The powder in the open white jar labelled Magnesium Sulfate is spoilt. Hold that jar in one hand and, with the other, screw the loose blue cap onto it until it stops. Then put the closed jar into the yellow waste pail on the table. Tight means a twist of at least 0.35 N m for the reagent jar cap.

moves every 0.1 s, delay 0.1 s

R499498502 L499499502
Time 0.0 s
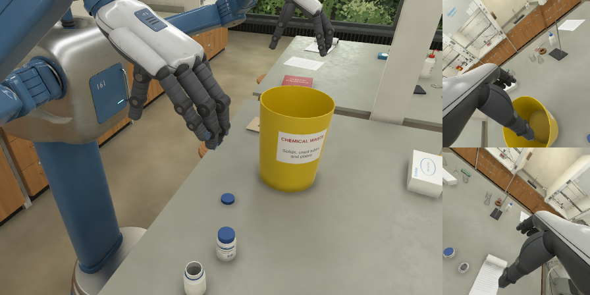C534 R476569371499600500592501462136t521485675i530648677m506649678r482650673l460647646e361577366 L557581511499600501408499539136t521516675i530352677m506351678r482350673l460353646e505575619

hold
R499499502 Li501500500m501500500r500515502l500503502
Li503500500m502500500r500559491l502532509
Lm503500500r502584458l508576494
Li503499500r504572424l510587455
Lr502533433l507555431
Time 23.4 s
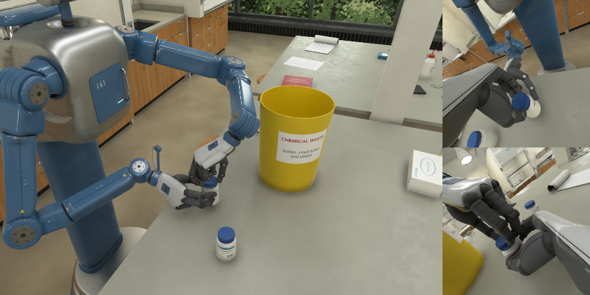C534 R483713490589534531533499405058t521527676i533606678m509607677r486561579l469560572e326711441 L483700488500600499600500505046t521471676i533403678m509405678r485439579l469441572e506633594

L497501501503548499500e498482447
L498501501503540498500e500467456
L499500502502530498500e501462465
L499500502502523499500
L500501502502520500500t501460489m500516495e497488480
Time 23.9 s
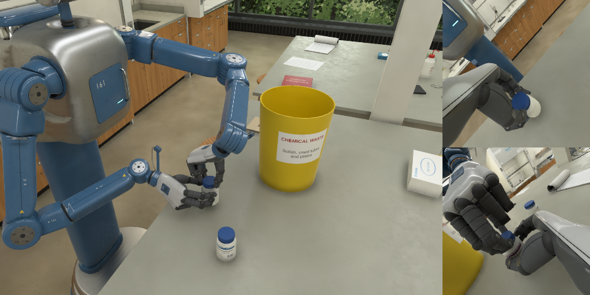C534 R483713490589534530533500405058t522527676i533606678m509607677r486561579l469560572e326712441 L483700488500600500570500429046t523471677i533403678m509406677r485439579l469441572e506619570

L500501502501519499500e497486480
L500501501501519499500e498478483
L499501502501519499500
L499501502501515499500t497459488m500514495
Rt505539489m500484496 L500501502500511500500
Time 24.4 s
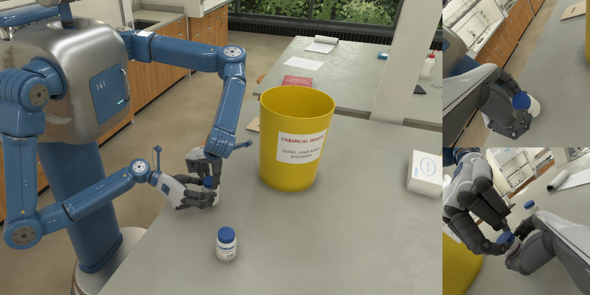C534 R483713490589534530532500405058t523527677i533606678m508606677r486561579l469560572e326712442 L483700489500600501543501410046t526472677i533402678m509407677r485439579l469441572e505612563

L500502502500508500500t494459488e498497493
L500502502500508499500
R499499501500500500500 L499499501500500500500
hold
Lt493459488m500512496
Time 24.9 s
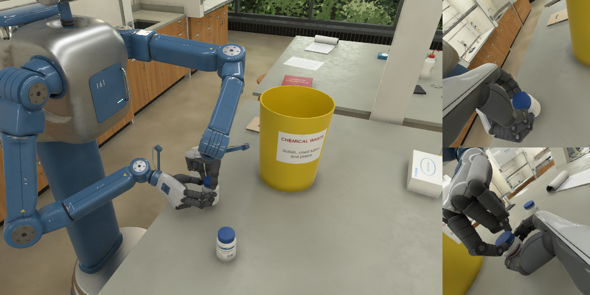C534 R483713490590534528530499405058t524527677i533606678m509606677r486561579l469560572e326712443 L483699489499600501538501407046t525472677i533402678m509407678r485439579l469441572e505611562

hold
hold
Rt502537491i498484497m499485497
Rt501518497i499492499m500493499
Rt501500500i501500500m501500500
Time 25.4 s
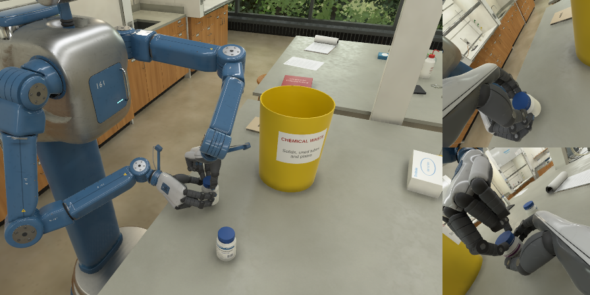C534 R483713490590534528530499405058t524526677i533605678m508605677r486561579l469560572e326712443 L483700489499600501538501408046t523471677i533402678m509407678r485439579l469441572e505611562

Rt500500499i501501500m500501500
Rt500500499 Lt496460488i498521494m500515494
Ri500501500m500501500 Lt502462489m500518493
Rt500499500i499501500m500502500
Rt500495500i499505500m500506500r500499501l500499501 Lt507462490
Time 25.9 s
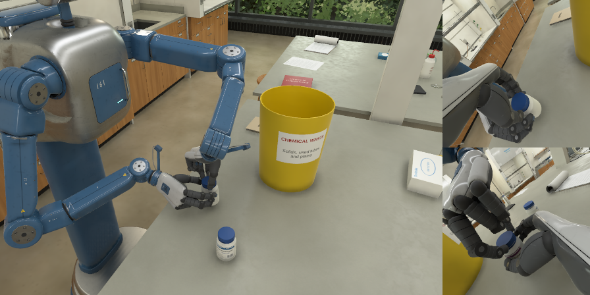C534 R483713489589534529531499405063t524524676i534608678m509608677r486561579l469560572e326712442 L483700489499600501537502407045t513470676i534403678m509403679r485439579l469441572e505611562

Rt498491500i500509500m500511500r500498506l501498505
Rt498490500i500512500m500513500r500498505l500498504 Lt509462489
Ri500508500m500508500r500498509l501498508
Rt499497500i500503500m500503501r500499506l500499505
Ri500499500m500499501r500500505l501500504 Lt508462489
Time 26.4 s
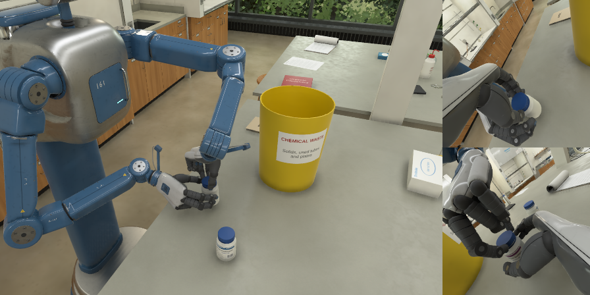C534 R483713490589534529531500405086t522513676i533620678m509621677r486558589l469556580e326711442 L483700489499600501537501407045t516470676i534403678m509404679r485439579l469441572e505611562

Rt499500500r500500503l501500502
Rm500498500r500500503l501500502 Lt509462489m499519492
Rl500500502
Rr500499502l500499502
hold
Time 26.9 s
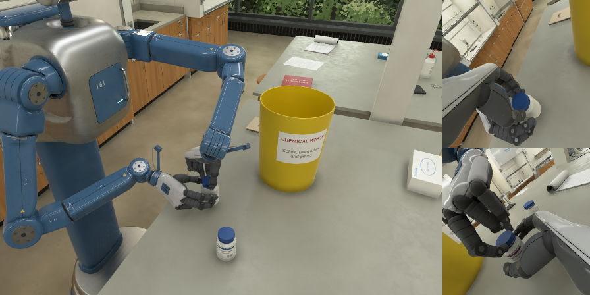C534 R483713490589534529531500405085t522513676i533619678m509619678r486558593l469556583e326711442 L483700489499600501537501407045t520471676i534403678m509405678r485439579l469441572e505611562

Rr500499501l501499501
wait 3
L499498502
R499494501e503497499 L499493502e500497500
R499486501e503489499 L499485501e500489499
R499478501e503482499 L499477501e500481499
R499473501e503479500 L499473501e500478499
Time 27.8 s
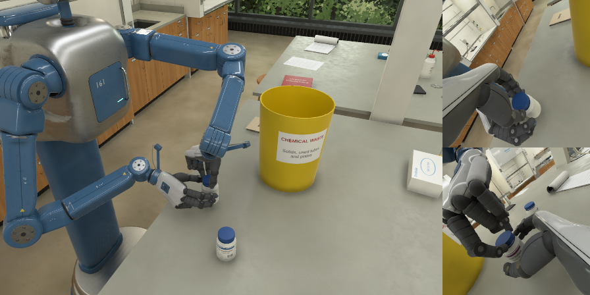C534 R483709489589534529531500405085t521513676i533619678m509619678r486557594l470555584e326707442 L483696489499600501537501407045t520471676i534403678m509405678r485439579l469441572e505606563

R499473501e503479500 L499473501t506461489i497521494m499518494e500478499
R499477501e503479500 L499476501e500479499
R500479501e503479500 L499479502e500480499
R500480501e503479500 L500479502e500481499
R499483501e502479499 L500482501e499482498
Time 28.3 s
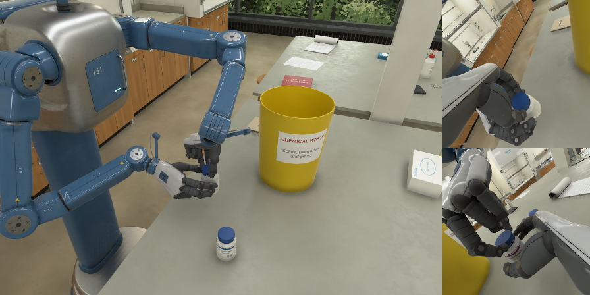C534 R483697489589534529531500405085t521513676i533619678m509619678r486557594l470555584e326696442 L483683489499600501537501407045t521471676i534403678m509405678r485439579l469441572e505594563

R499490502e501485499 L499490501e499489498
hold
R499499501
hold
hold
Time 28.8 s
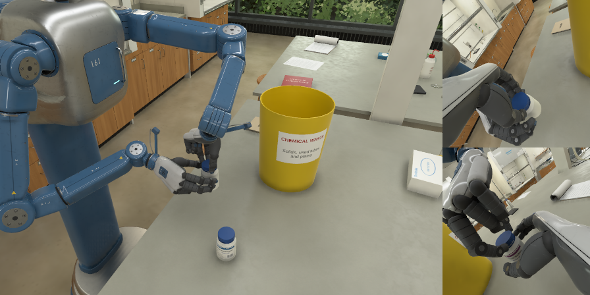C534 R483694489589534529531500405085t521513676i533619678m509619678r486557594l470555584e326692442 L483680489499600501537501407045t521471676i534403678m509405678r485439579l469441572e505591562

R497498500m500501500 L499490502
R493496500t500498500i500503500m500503500 L499480502e501488501
R487494498 L500470502e501470499
R482493496e495495497 L502463503e501463501
R474491493e481493487 L505453505499497500500e502467508
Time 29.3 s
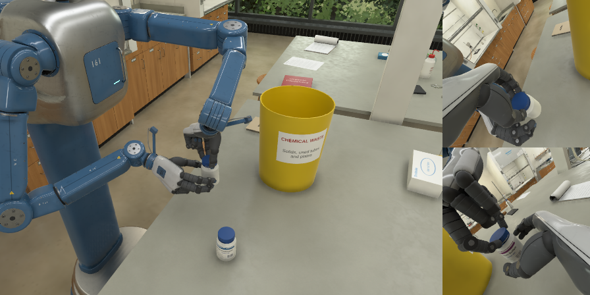C534 R479692488589535529531500405089t521512676i533622678m509622678r486557594l470555584e321690440 L483671489499600501537501407045t521471676i534403678m509405678r485439579l469441572e505580563

R468489490e474489483 L508448508499493499500e502469515
R464489489e470483481 L513445510499492499500e499453515
R463492489e469482481 L516447512499491499500e495440514
R463497489e469481481 L519448514498491499500e495449518
R467501490e471481483 L522450516498491500500e497467523
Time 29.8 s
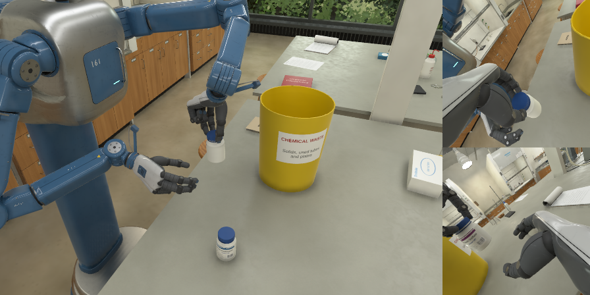C534 R461688482589535529532500405089t521512676i533622678m509622678r486557594l470555584e304681430 L490644493502600498548498413045t521471676i534403678m509405678r485439579l469441572e505555573

R476506493e479485488 L526453518499491500500e498478524
R485509497 L529456521499491499500e498481523
R493507500 L532460522499491498500e498485523
L534462523499491498500e498487522
R499500501 L535465525499491498500e495480519
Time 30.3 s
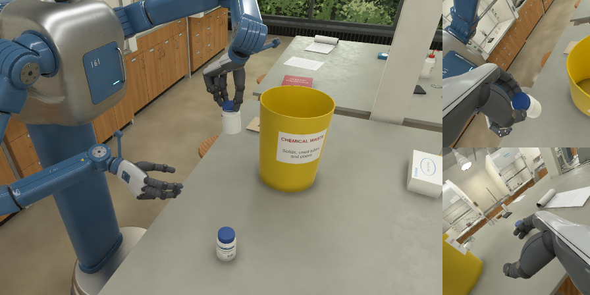C534 R452691479589534529531500405089t521512676i533622678m509622678r486557594l470555584e297676427 L505621502504600496562494422045t521471676i534403678m509405678r485439579l469441572e504545587

L537468526499491498500e492475517
L538471526499491497500e494482515
L540475527500491497500e497493514
L542480528500491497500e499499511
L544484529500491497500e500502510
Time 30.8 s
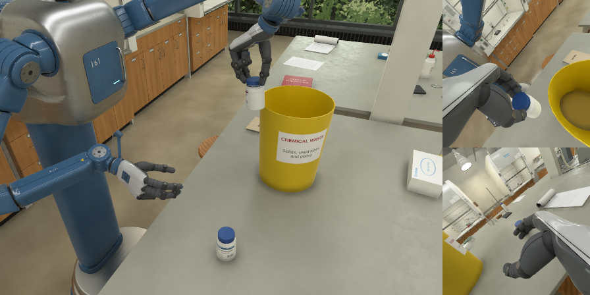C534 R452691479589534529531500405089t521512676i533622678m509622678r486557594l470555584e297676427 L527605515507600494574491434045t521471676i534403678m509405678r485439579l469441572e501537597

L545488530500491497500e500501507
L545491530500492497500e498496502
L544495530500492496500e498496499
L543498529500492496500e500499495
L538501525500493496500e501501492
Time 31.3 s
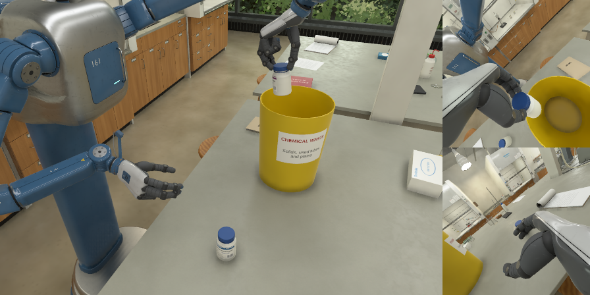C534 R452691480589534529531500405089t521512676i533622678m509622678r486557594l470555584e297676427 L552601531511599494584488447045t521471676i534403678m509405678r485439579l469441572e501536600

L531502520500496497500e501502489
L522502514501498497500e501502488
L514502509e501502488
L506501504e500501491
hold
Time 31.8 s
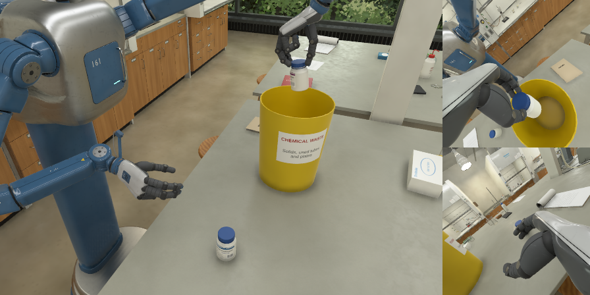C534 R452691480589534529531500405089t521512676i533622678m509622678r486557594l470555584e297676427 L566602539513599495587486452045t521471676i534403678m509405678r485439579l469441572e501537597

hold
hold
hold
hold
hold
hold
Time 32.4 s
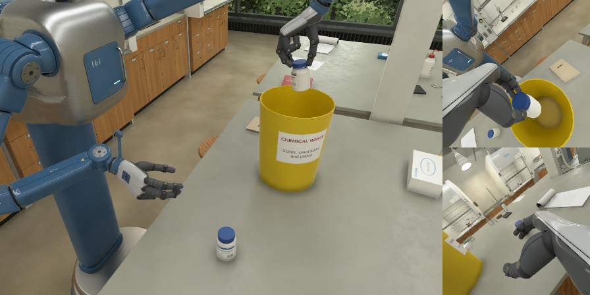C534 R452691480589534529531500405089t521512676i533622678m509622678r486557594l470555584e297676427 L566602539514599495586485451045t521471676i534403678m509405678r485439579l469441572e501536597

hold
R498499500 L497498500
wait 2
R499499500
hold
L498501501
L498510501500501500500
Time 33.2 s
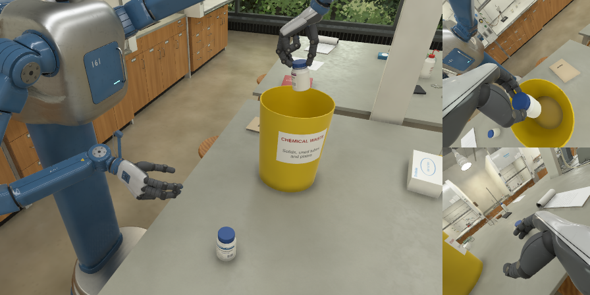C534 R452691479589534529531500405089t521512676i533622678m509622678r486557594l470555584e297676427 L566602539514599496586485451045t521471676i534403678m509405678r485439579l469441572e501536597

L497520501
L497533502500501500500e506515500
L498541502500502500500e507518500
L498545502500503500500e508520499
L497544502500503500500e507520499
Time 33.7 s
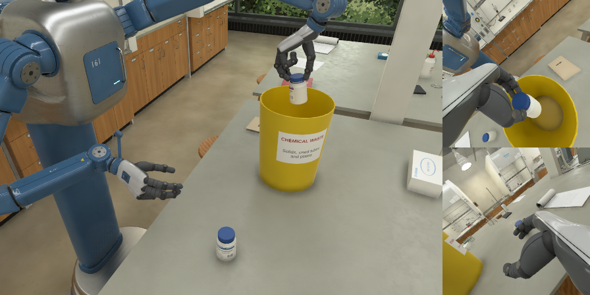C534 R452691479589534529531500405089t521512676i533622678m509622678r486557594l470555584e297676427 L566621539514599496585486448045t521471676i534403678m509405678r485439579l469441572e503543599

L497544503500502500500e507521498
L497543502500502500500e507522496
L497543501500502500500e507523495
L497544501500502500500e507524494
L498545501499502500500e508530496
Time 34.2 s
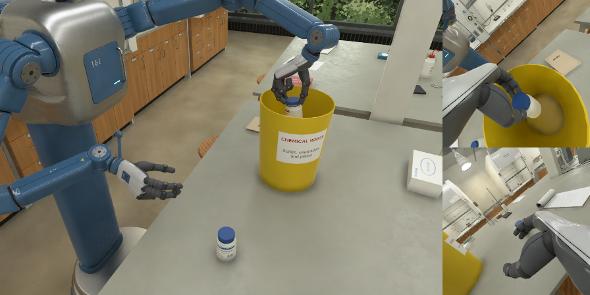C534 R452691479589534529531500405089t521512676i533622678m509622678r486557594l470555584e297676427 L565644540513599496583487446045t521471676i534403678m509405678r485439579l469441572e506551600

L498544501e508536499
L498544502e507534497
L498544502e506529492
L498544501e505527489
L497544500
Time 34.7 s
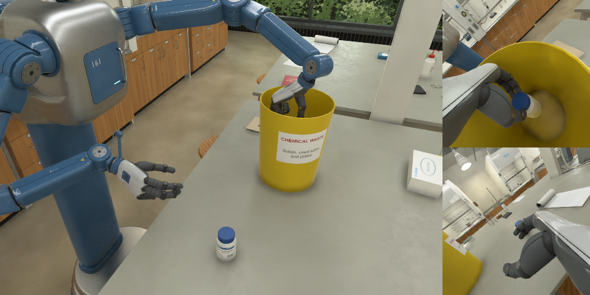C534 R452691479589534529531500405089t521512676i533622678m509622678r486557594l470555584e297676427 L565671541512599495582487445045t521471676i534403678m509405678r485439579l469441572e509569598

L498544500e504538493
L498543501t503461489m500518493
L498539501
L498532500500500499500
L498524500
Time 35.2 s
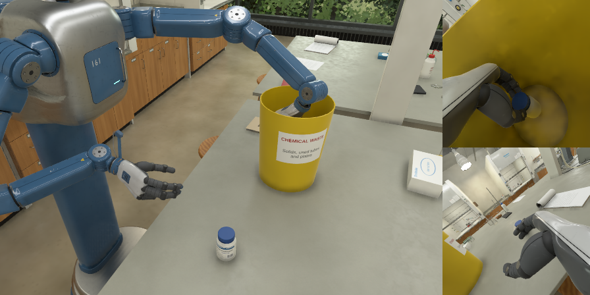C534 R452691479589535529531500405089t521512676i533622678m509622678r486557594l470555584e297676427 L565694540512599495582487445045t521471676i534403678m509405678r485439579l469441572e510585595

L498518501e500513490
L498512501
L499506500
hold
hold
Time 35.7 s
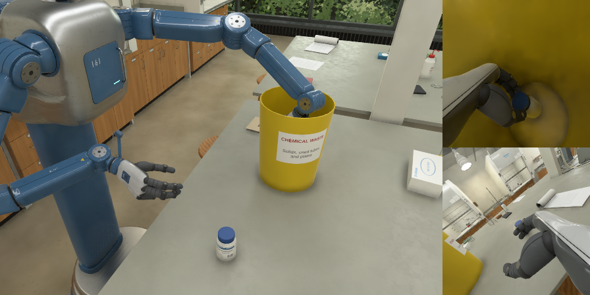C534 R452691479589534529531500405089t521512676i533622678m509622678r486557594l470555584e297676427 L565700540513599495582487445045t521471676i534403678m509405678r485439579l469441572e510589594

hold
L498499501
Lt503470493i497516496m499514495
Lt501490499i499505499m500505499
Lt500501500i500499500m500499500
hold
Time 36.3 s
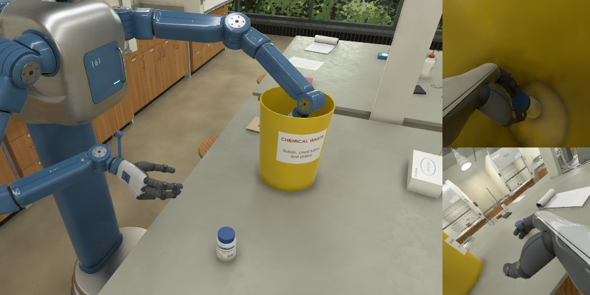C534 R452691479589534529531500405089t521512676i533622678m509622678r486557594l470555584e297676427 L565700540513599495582487445047t521472677i534402678m509405678r485439579l469441572e510589594

Li500499500m500499500
Lt500500499i500499500m500499500
Lt500502500i500497500m500497500
Lt500505500i500493500m500491500r500502503l501502503
Lt500507500i500491499m500487499r500501505l501503504
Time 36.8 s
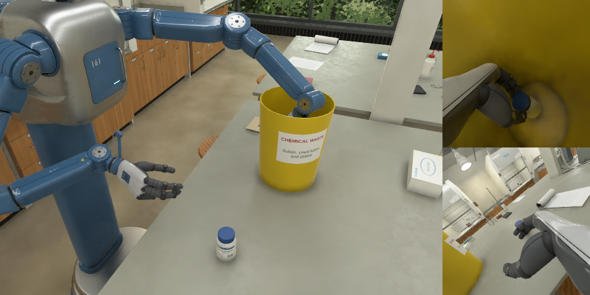C534 R452691479589534529531500405089t521512676i533622678m509622678r486557594l470555584e297676427 L565700540513599495582487445053t521475676i534399678m509401679r485439579l469441572e510589594

Lt500504500i500493500m500491499r501504506l501503508
Lt501501500r500502508l501501505
Li499500500r500500506
L499497500t500501500i499498500m500498500r500499505l501500502
L499490500t500503500i500497500m500496500r500500503l500500502
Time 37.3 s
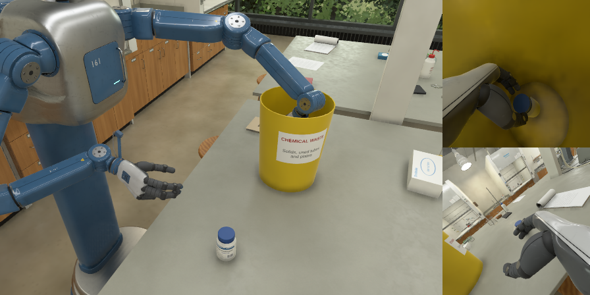C534 R452691479589534529531500405089t521512676i533622678m509622678r486557594l470555584e297676427 L565700540513599495582487445067t521480676i534391678m509391678r486442590l469444580e510589594

L499482500r500500503l500500502
L498472501t500501500i500498500r500501502l500500503
L498463501t500499500r500501502e501481503
L498456501t500498500e500477503
L498451501e499475504
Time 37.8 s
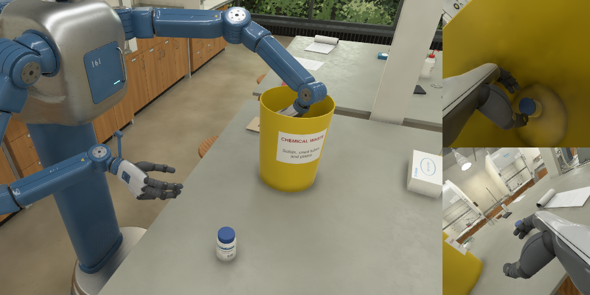C534 R452691479589534529531500405089t521512676i533622678m509622678r486557594l470555584e297676427 L565690540513599495582486444073t521482676i534387678m509387678r486443593l469444584e510582597

L497449501e499477504
L498448501e498475502
L496450501e498478501
L496449501e497477501
L494449502e497479502
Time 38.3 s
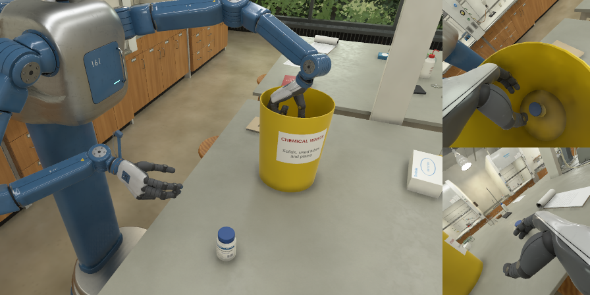C534 R452691479589534529531500405089t521512676i533622678m509622678r486557594l470555584e297676427 L564661541514599495582486444072t521480676i533387678m509387678r486443594l469444584e509565604

L493448502e496478503
L491450503e495478503
L489450504e495479504
L484452505e494479507
L481455506500500501500e493479510
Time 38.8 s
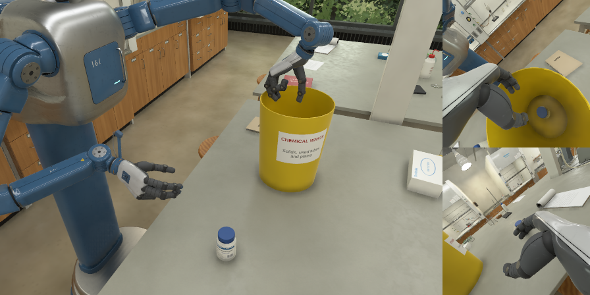C534 R452691479589534529531500405089t521512676i533622678m509622678r486557594l470555584e297676427 L560637542514599495582486444072t521480676i533387678m509387678r486443594l469444584e506554608

L478464507e493483512
L477474507e494488512
L480484507
L484491505
L491496503
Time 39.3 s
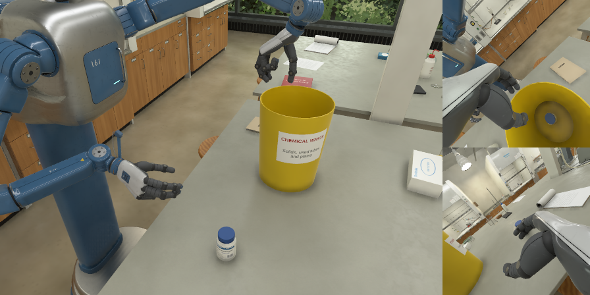C534 R452691479589534529531500405089t521512676i533622678m509622678r486557594l470555584e297676427 L549619546514599495582485444072t521480676i533387678m509387678r486443594l469444584e502545619

hold
hold
hold
hold
L497499500
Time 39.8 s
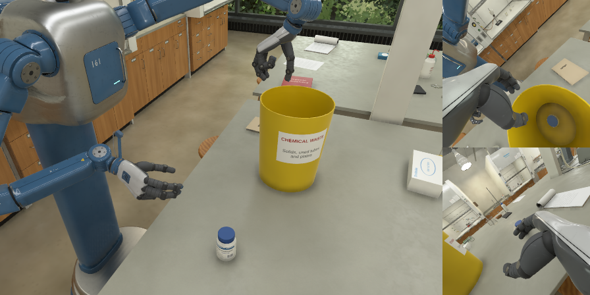C534 R452691479589534529531500405089t521512676i533622678m509622678r486557594l470555584e297676427 L548619546513599495582487444072t521480676i533387678m509387678r486443594l469444584e502545619

hold
hold
hold
hold
hold
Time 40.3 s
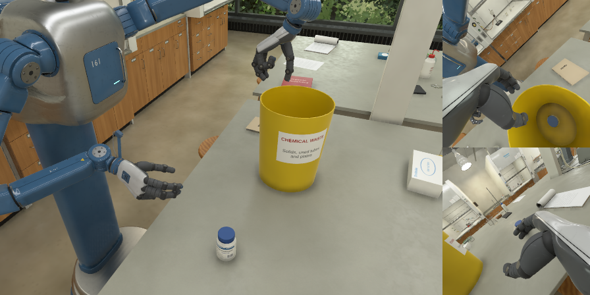C534 R452691479589534529531500405089t521512676i533622678m509622678r486557594l470555584e297676427 L548619546513599495582487444072t521480676i533387678m509387678r486443594l469444584e502545619

hold
hold
hold
hold
hold
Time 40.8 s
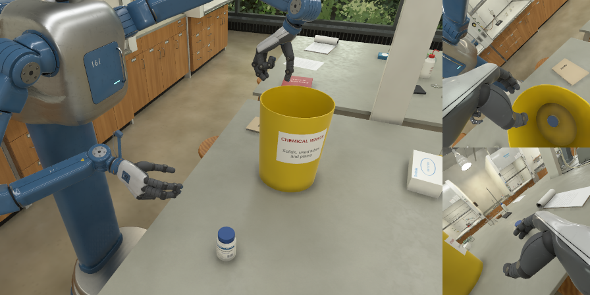C534 R452691479589534529531500405089t521512676i533622678m509622678r486557594l470555584e297676427 L548619546513599495582487444072t521480676i533387678m509387678r486443594l469444584e502545619

done
